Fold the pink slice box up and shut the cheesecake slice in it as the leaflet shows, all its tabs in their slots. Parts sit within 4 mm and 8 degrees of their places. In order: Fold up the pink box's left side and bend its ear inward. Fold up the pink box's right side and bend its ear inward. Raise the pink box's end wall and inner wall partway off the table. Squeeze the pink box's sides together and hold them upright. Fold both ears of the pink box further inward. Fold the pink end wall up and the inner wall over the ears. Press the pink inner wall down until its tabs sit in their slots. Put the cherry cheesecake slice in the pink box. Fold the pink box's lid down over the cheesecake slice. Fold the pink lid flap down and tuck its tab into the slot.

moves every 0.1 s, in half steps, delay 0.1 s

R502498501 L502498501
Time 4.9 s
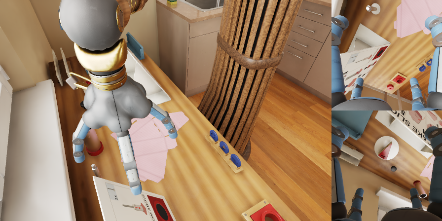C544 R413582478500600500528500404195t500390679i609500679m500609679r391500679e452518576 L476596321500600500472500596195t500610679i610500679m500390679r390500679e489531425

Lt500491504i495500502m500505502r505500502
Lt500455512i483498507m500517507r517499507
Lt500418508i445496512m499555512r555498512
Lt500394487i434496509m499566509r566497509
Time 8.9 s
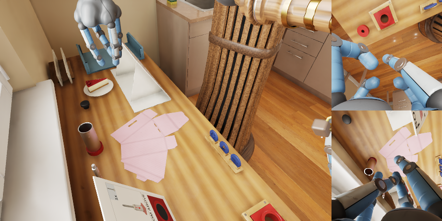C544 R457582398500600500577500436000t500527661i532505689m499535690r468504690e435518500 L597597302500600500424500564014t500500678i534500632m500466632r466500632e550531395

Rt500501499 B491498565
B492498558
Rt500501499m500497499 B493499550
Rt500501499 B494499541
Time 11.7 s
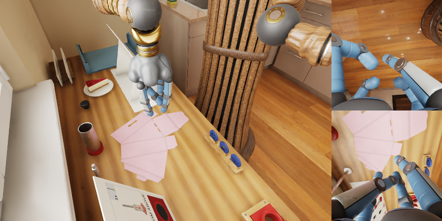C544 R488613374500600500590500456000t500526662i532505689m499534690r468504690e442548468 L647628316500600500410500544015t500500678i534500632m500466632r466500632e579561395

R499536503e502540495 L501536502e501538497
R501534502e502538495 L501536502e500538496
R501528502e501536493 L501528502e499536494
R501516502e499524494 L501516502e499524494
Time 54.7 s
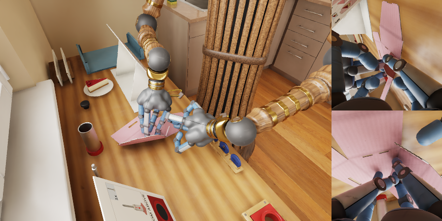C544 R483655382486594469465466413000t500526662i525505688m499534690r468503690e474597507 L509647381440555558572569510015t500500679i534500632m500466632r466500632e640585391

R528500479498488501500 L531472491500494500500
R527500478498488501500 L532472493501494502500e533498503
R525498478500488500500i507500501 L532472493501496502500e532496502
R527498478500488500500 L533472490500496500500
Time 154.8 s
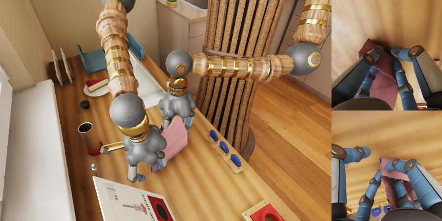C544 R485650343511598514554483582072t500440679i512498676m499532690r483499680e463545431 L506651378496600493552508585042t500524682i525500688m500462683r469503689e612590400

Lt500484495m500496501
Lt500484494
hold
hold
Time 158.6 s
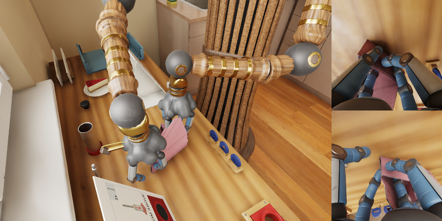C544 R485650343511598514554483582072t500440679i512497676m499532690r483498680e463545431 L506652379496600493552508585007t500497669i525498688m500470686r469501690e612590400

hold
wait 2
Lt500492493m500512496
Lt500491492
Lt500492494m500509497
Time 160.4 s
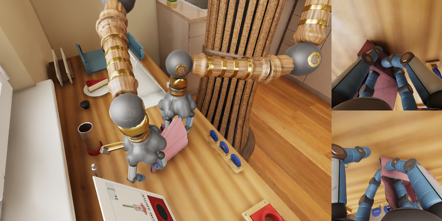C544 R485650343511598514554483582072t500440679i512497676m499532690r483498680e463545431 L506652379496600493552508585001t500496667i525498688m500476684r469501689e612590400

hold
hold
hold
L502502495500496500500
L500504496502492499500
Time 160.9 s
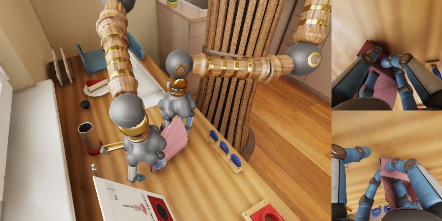C544 R485650343511598513554483582072t500440679i512497676m499532690r483498680e463545431 L506652379496600493552508585000t500495667i525497688m500475684r469500689e612590401

L500506496504494498500t500497497
L500508496505498497500t500498497
L503510496507500496500
L503514496507500496500t500496496
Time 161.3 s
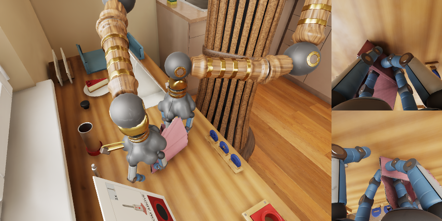C544 R485650343511598513554483582072t500440679i511497676m499532690r483498680e463545431 L506653379498600496550505587001t500496666i525498688m500476684r469499689e610589400

L503516496507498496500t500494494
L501516497509498496500t500491492
L501516497
hold
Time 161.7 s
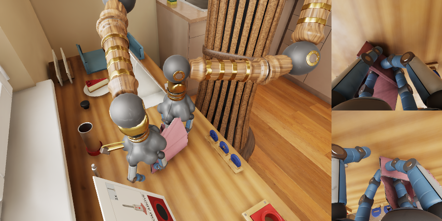C544 R485650343511599513554483582072t500440679i512497676m499532690r482497680e464545431 L506654379500600501549500587000t500495663i525497688m500475684r468498689e609589399

Lt500493495
Lt500489492
Lt500486490
L502512495503500496500t500484487
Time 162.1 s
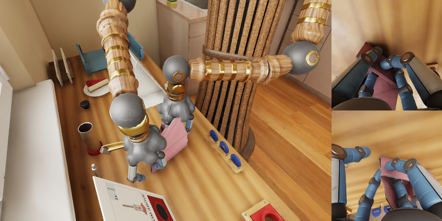C544 R485650343511599513554483582072t500440679i512497676m499532690r482497680e464545431 L506654379499600500549500587000t500493663i525496688m500474684r468498689e609589399

Ri506500500r494500500 Lt500483485
Lt500485487
Ri506501500r494501500 Lt500499498
Ri506502500r494502500 Lt500505501
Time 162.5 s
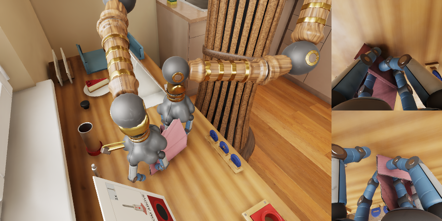C544 R485651343511598514554482582072t500440679i517496676m499532690r477497680e464545431 L506654378500600500549500587001t500489661i525493688m500469686r468498689e609588399

Ri506501500r494501500 Lt500508504
Ri506501500r494501500 Lt500505502
Ri506501500r494501500 Lt500499498i500497500m500511496
Ri509502502r494502499 Lt500494494i500496500
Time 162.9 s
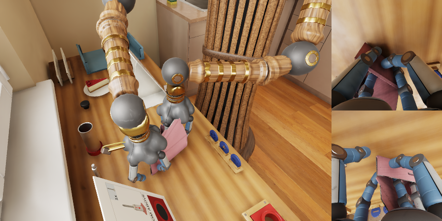C544 R485651343511598514554482582072t500440679i524498675m499532690r470498680e463545431 L506655378500600500549500587003t500496663i526495688m501473685r468498689e608588399

Ri511502503
Lt500494499
Lt500490497
Lt500490497
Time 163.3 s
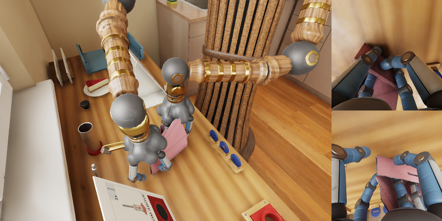C544 R485651343511598514554482582072t500440679i534500678m499532690r466500679e463545431 L506655378500600500549500587001t500492663i526494688m501472685r468498689e608588399

Lt500487492i500499500
R501496502 Lt500489490i500501500
R500486500 Lt500497496i500499500
R497470499
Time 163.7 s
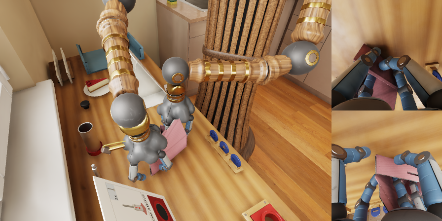C544 R485649343511598514554482582072t500440679i535500678m499532690r466500679e463545431 L506655378500600500549500587001t500490663i526493688m501469686r468498689e608588399

R493452495
R486440489 L504506503
R477432485 Lt500500498
R470430490500502500500e487462488 Lt500503500
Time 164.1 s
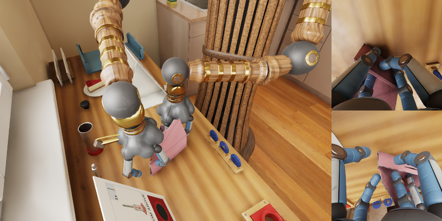C544 R482638341511598514554483582072t500440679i535500678m499532690r466500679e459540431 L506655378500600501549499587001t500492663i526492688m501471686r468498689e608588399

R473438509500514500500 Lt500504501
R480454530498526496500 Lt500501499i500498500
R486472547500530491500 Lt500497496i500496500m500511496
R488486555503532487500 Lt500492492
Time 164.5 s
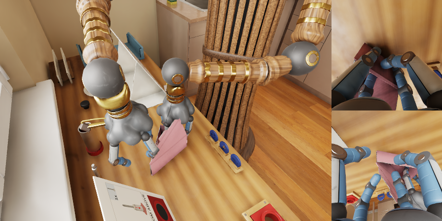C544 R477627346515598511566482573072t500440679i535500678m499532690r466500679e448536439 L506655378500600501549499587002t500494663i526494689m501472685r468498689e608588399

R492496555506532486500
R493502553507530483500 Lt500496500
R496506549509528482500e480526548 Lt500492493
R495508547511528481500e485524541 Li500497500
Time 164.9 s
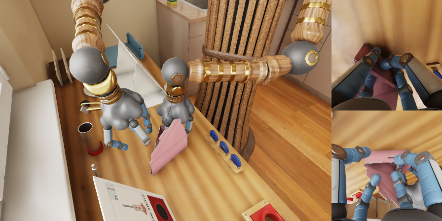C544 R475627357529595510578471555072t500440679i535500678m499532690r466500679e441542453 L506655378500600501549499587001t500492663i526493689m500472685r468498689e608588399

R497510544511526481500e491528536 Lt500494494
R500512540512526480500e497530533
R503514537514526479500e502530526 Lt500495495i501498500e495492489
R502514535514524479500e505530522
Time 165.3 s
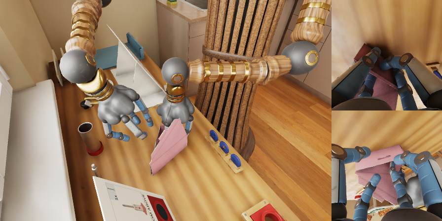C544 R475630366545589510582455535072t500440679i535500678m499532690r466500679e439549462 L506655378500600501549499587001t500492662i526492689m500471685r468498689e609588398

R504516534514522479500e507530519
R505518533516522478500e512528514
R508522529518522478500
R510524529519520479500
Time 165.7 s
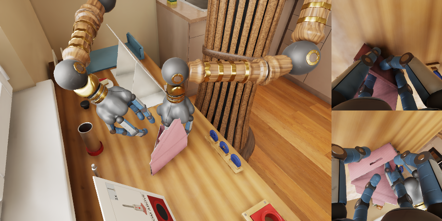C544 R476634373561579511577438514072t500440679i535500678m499532690r466500679e440555467 L506655378500600501549499587001t500492662i526493688m500471685r468498689e609588398

R512524528517518480500
R513522525516516483500
R511520521515514486500
R510518515512510487500
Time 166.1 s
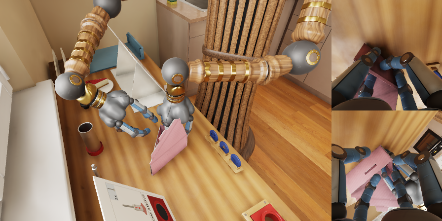C544 R479639378572568512569428497072t500440679i535500678m499532690r466500679e443561469 L506655378500600501549499587001t500492662i526493689m500471685r468498689e609588398

R506510508
R504502504502502499500
hold
hold
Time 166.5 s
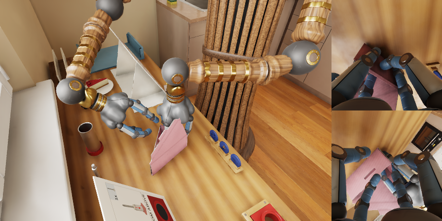C544 R479640379574566512567426493072t500440679i535500678m499532690r466500679e444563469 L506655378500600501549499587001t500492662i526493689m500471685r468498689e609588398

R513510500500498500500
R522520500500496500500
R523524502
R517518503
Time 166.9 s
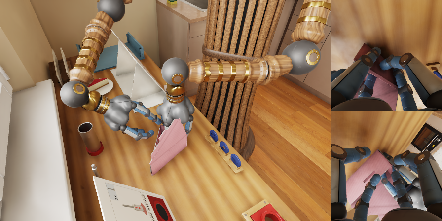C544 R482644379574565513567426494072t500440679i535500678m499532690r466500679e447564468 L506655378500600501549499587001t500492662i526493689m500471685r468498689e609588398

R511512504e504500491
R504508503
R501508502
R501506502
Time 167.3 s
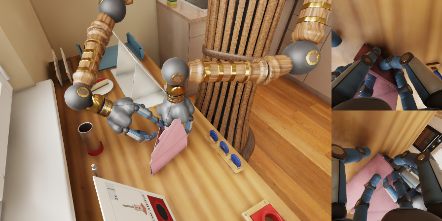C544 R483647379574566513567426494072t500440679i535500678m498532690r466500679e447565467 L506655378500600501549499587001t500492662i526493689m500471685r468498689e609588398

R501506502
R501506502
R501508502
R503508501
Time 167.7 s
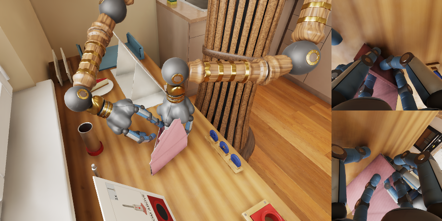C544 R482648379575565513566425494076t500440679i535500678m498537691r466500679e448565467 L506655378500600501549499587001t500492662i526493689m500471685r468498689e609588398

R504506503
hold
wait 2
R506506504
R506510504
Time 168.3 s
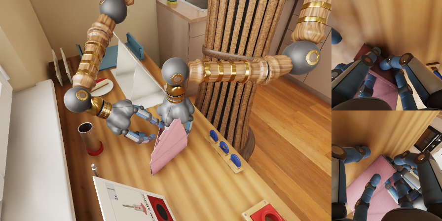C544 R482648379575565513566425494078t500441679i535500678m498538691r466500679e448565466 L506655378500600501549499587001t500492662i526493689m500471685r468498689e609588398

R506512504
R509514504t500499499
R509516504t500499499
R509516504t500498499
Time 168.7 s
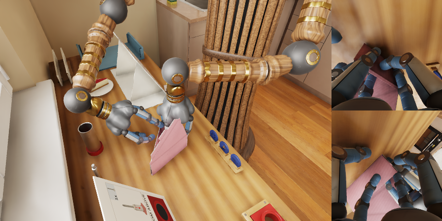C544 R482649379575565513565425494079t500443678i535500678m498541691r466500679e449565466 L506655378500600501549499587001t500492662i526493689m500471685r468498689e608588398

Rt500497500
R511514504t500495501
Rt500494502
Rt500492503
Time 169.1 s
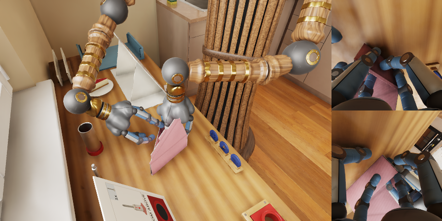C544 R482649379576564513565424494079t500444677i535500678m498542692r466500679e449565465 L506655378500600501549499587001t500492662i526493689m500471685r468498689e609588398

Rt500491503
Rt500489503
Rt500507503
Rt500506504
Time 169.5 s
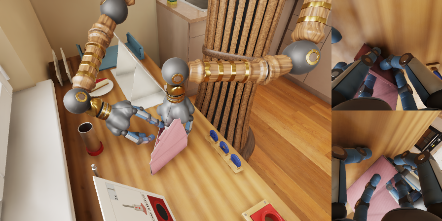C544 R481649379575565513566425493079t500444678i535500678m498543692r466500679e449565466 L506655378500600501549499587001t500492662i526493689m500471685r468498689e608588398

hold
Rt500502502
hold
hold
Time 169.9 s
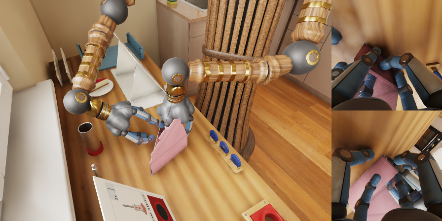C544 R482650379576564512565424494073t500451683i535500678m498543692r466500679e449566465 L506655378500600501549499587001t500492662i526493688m500471685r468498689e609588398

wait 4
R512514505 L503506501
R509518504
R509520504t500501501 L503508501
R511522504t500501502 L503510501
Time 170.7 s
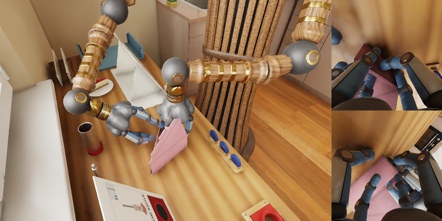C544 R481650379576563512564424494073t500452683i535500678m498545692r466500679e449566465 L506655378500600500549500587001t500492662i526493688m500471685r468498689e609588398

R512522505t500501502
R512522505t500501502 L503510501
Rt500501502
Rt500502502
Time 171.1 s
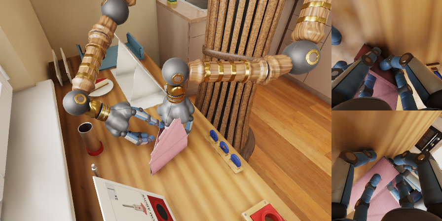C544 R481651379577563512564423494072t500457684i535500678m498548692r466500679e450566464 L506655378500600500549500587001t500492662i526493688m500471685r468498689e609588398

Rt500502502
Rt500502501
Rt500502501
hold
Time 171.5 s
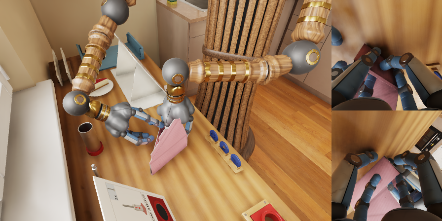C544 R481651379577563512564423494069t500460687i535500678m498548692r466500679e450566464 L506655378500600500549500587001t500492661i526493688m500471685r468498689e609588398

Lt500497498m500494500
Lt500494495
Lt500493493m499494500
Lt500493492m499494500
Lt500495494m499494499
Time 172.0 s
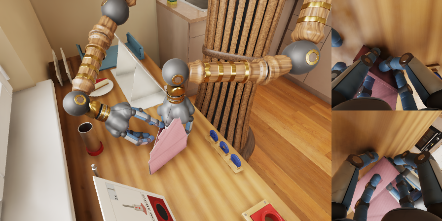C544 R481651379577563512564423494068t500461687i535500678m499549692r466500679e450566464 L506656379501600501549499587005t500488658i526492688m500464685r468497689e608588398

Lt500497498m500494499
hold
hold
Lt500509512m500506497
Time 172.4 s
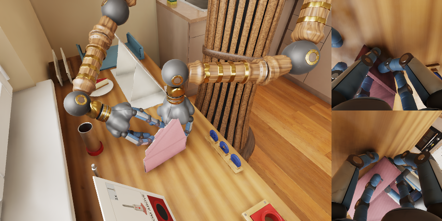C544 R481651379577563512564423494068t500461687i535500678m499549692r466500679e450566464 L506656379501600501549498587010t500487657i526492688m500457685r469497689e608588398

Lm500509497
Lt500510512m500511496
Lm500511496
Lt500499500m500510496
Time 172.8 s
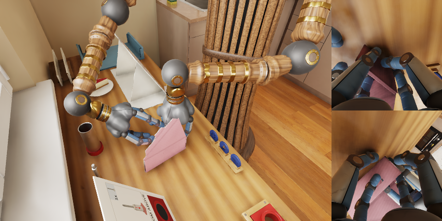C544 R481651379577563513564424494068t500462687i535500678m499550692r466500679e450566464 L506656378501600501550498587014t500498671i525494688m500464682r468498689e608588398

Lt500497497
R511508504 L502498499
R511500504 L502494499
R511494504 L503490501t500498497m500501498
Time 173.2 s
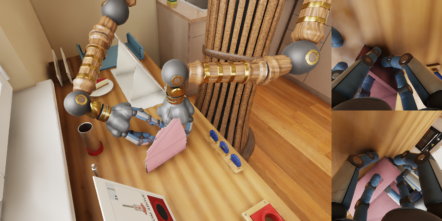C544 R482651379576563513564424493067t500461687i535500678m499548692r466500679e450566465 L506656378501600501550498587008t500495669i525494688m500467681r468498689e608588398

R510488502 L503488501m500498498
R508482503e489488501 L504490498498504501500m500496499
R505476502498498505500 L503496496496510502500t500498498m500498498
R504468500494494510500 L503498496497512504500t500498497m500501499
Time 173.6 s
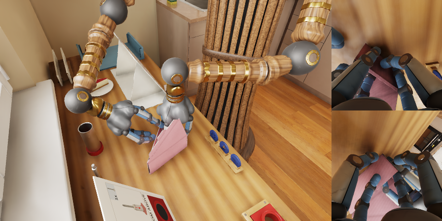C544 R483648379575565513566425494056t500461687i535500678m498536691r466500679e447565467 L506654378501600500552499586009t500494666i527493689m500464679r468498689e609588398

R505462497488490515500 L502500499497512504500t500500499m500505499
R510462493483486520500 L503500501498508501500
R513466491483486520500
R518476491487488513500 Lt500498497m500502501
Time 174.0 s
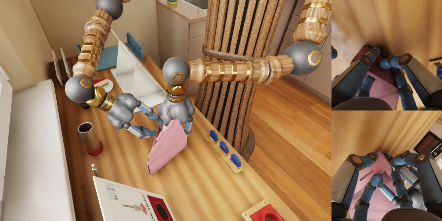C544 R483641378565575512575434507052t500460687i535500678m499533690r466500679e442561471 L506654377499600499558501582007t500493665i527491689m500467678r468498689e609587397

R516486492491492509500 Lt500497497m500503501
R513494495 L504502503500500500500t500497497m500504501
Lt500499497
Lt500500499m501504499
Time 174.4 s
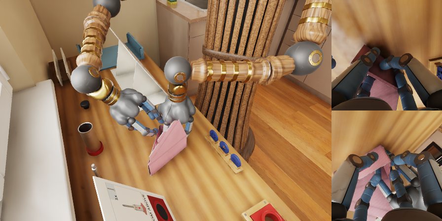C544 R485639376561579511578439514047t500460687i535500678m500527688r466500679e442561471 L506654377497600499558503582003t500491663i527491689m500468680r468498689e611588398

Lt500501499m501502498
R506498499i508500500r493500499 Lt500500498m501499498
Ri507500500r494500499 L501500502t500499497m500496499
Ri508500500r493500500 Lt500496495m500495499
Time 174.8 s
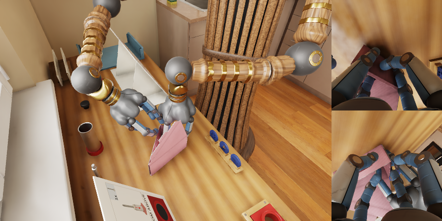C544 R485639376561579511577438514047t500460687i538500678m500527688r463500678e442561471 L506654377497600499558503582005t500492661i527491689m500468679r468498689e611588398

Ri509500500r491500501 Lt500494494
Ri509500500r490500501 Lt500493496m499501499
R505498502i510500501r490500501 Lt500494497m499505500
Rr492500500 Lt500496496m499506501
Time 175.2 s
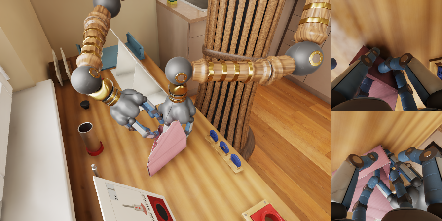C544 R485638376561579511577438514047t500461687i549500678m500527688r452500679e442561471 L506654377497600499558503582003t500486656i527491689m500464678r468498689e611588398

Lt500502500m500506501
Ri502500500r497500500 Lt500507504m501507500
Lt500509505m502509498
hold
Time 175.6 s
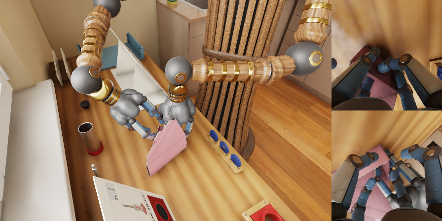C544 R485639376561579511577438514046t500461687i554500679m500527688r446500679e442561471 L506654377497600499558503582003t500491659i527491689m500468680r468498689e611588398

Lt500496498m500497499
Lt500494498m500494499
Lt500496499m500494499
R508502494500498500500 Lt500498499m500496499
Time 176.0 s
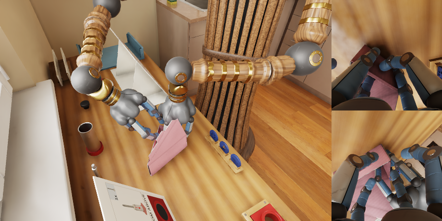C544 R485639376561579511577438514046t500461687i555500679m500527688r446500679e442561471 L506654377497600499558503582005t500490659i527491689m500465679r468498689e611588398

R512506489500496500500 Lt500498498m500501499
R521512487501496502500e512494467 Lm499506499
R527516491501496502500
R526516498
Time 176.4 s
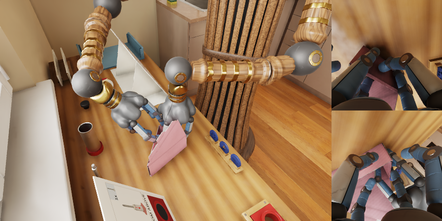C544 R487640374561578513577438516048t500461687i555500679m499529689r446500679e444560466 L506655377497600499558503582004t500488658i527491689m500465679r468498689e611588398

R523514502
R517512503
R511510504
R505508502
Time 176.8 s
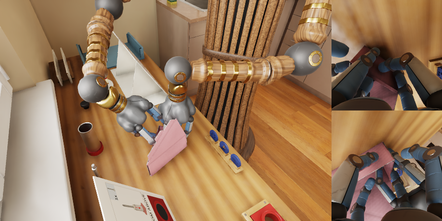C544 R490643373561578513577438516050t500461687i555500679m498530689r445499679e445562466 L506655378498600498558503581002t500488658i527491689m499467679r468498689e611588398

R501508502
R499508503
R498508501
R498510501
